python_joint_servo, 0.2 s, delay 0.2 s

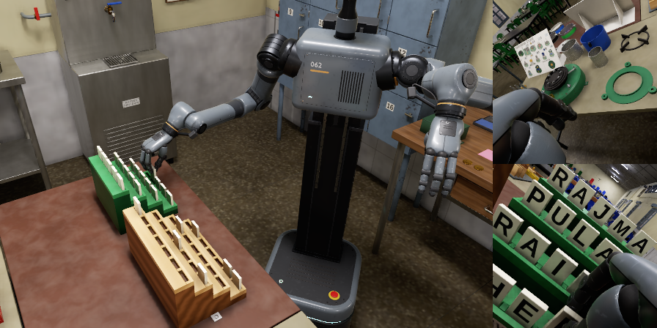R joints -33 19 26 122 16 -49 21, 348 -570 88, 20 -12 -97, 79 -57 23, 2, tips 16 36 123, 24 55 124, 6 54 124, -13 42 57. L joints 27 82 -7 133 70 -84 51, 519 277 380, 0 0 -100, -100 0 0, 96, tips 17 13 122, 29 -106 123, 6 -107 125, -18 -107 121. Torso joints 711. Camera 1431 130 954, -79 -26 -56, -32 95 1
right.servo_j([-0.581, 0.325, 0.449, 2.121, 0.280, -0.857, 0.363])
right.gripper.move(0.002)
right.move_thumb(0.016, 0.036, 0.123)
right.move_index(0.024, 0.055, 0.124)
right.move_middle(0.006, 0.054, 0.124)
right.move_ring(-0.013, 0.042, 0.057)
left.servo_j([0.469, 1.432, -0.121, 2.314, 1.214, -1.474, 0.890])
left.gripper.move(0.096)
left.move_thumb(0.017, 0.013, 0.122)
left.move_index(0.029, -0.106, 0.123)
left.move_middle(0.006, -0.107, 0.125)
left.move_ring(-0.018, -0.107, 0.121)
torso.move(0.711)

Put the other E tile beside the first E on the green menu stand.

right.servo_j([-0.580, 0.330, 0.451, 2.110, 0.296, -0.846, 0.358])
right.gripper.move(0.000)
right.move_thumb(0.022, 0.070, 0.105)
right.move_index(0.023, 0.038, 0.116)
right.move_middle(0.006, 0.038, 0.114)
right.move_ring(-0.013, 0.041, 0.057)
